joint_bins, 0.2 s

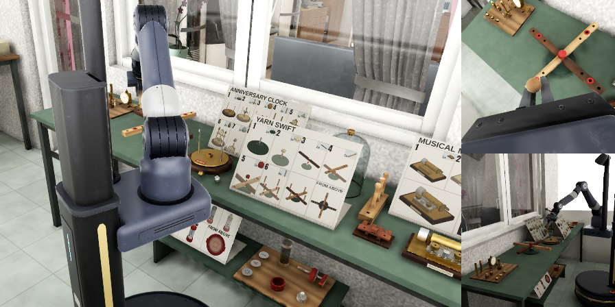R joints -69 48 67 -1 29 0, 301 629 985, 21 54 -81, 94 -35 1, 13. Torso joints 518. Base. Camera -442 -874 1529, 58 69 -44, 78 -62 6

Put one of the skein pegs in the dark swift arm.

128 128 128 128 128 128 0 128 115 167 128
